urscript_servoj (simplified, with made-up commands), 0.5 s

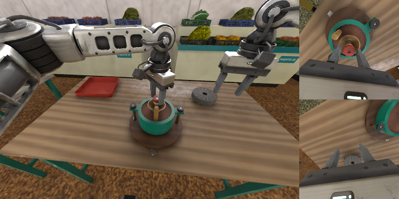R joints 134 50 -123 102 -63 87 -126, 426 -251 231, 0 0 -100, 18 98 0, 60. L joints 104 12 -93 87 -77 91 -161, 432 -6 180, 0 0 -100, 83 56 0, 46. Torso joints 378. Base. Head 3 41. Camera 124 5 439, 75 5 -66, 6 -100 0
right: servoj([2.3361, 0.8680, -2.1542, 1.7866, -1.1045, 1.5142, -2.2011])
right: rq_move(115)
left: servoj([1.8074, 0.2163, -1.6177, 1.5233, -1.3387, 1.5863, -2.8089])
left: rq_move(149)
set_torso([0.378])
set_base([0.000, 0.000, 0.0000])
set_head([0.0608, 0.7191])

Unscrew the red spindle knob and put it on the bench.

left: servoj([1.8079, 0.2164, -1.6176, 1.5233, -1.3384, 1.5862, -2.8054])
left: rq_move(255)
